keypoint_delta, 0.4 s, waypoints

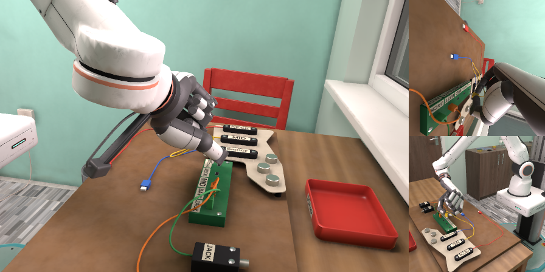R 35 262 535, 72 63 28, -40 6 91, 1, tips 24 50 153, 26 80 156, 9 64 89, -14 61 79, -31 60 72. Base. Camera 1106, 2 40 92, 100 -6 0

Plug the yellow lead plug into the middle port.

R485515510525472468536470463t501508497i502491496m500499500r500500500l501499500 B500500500
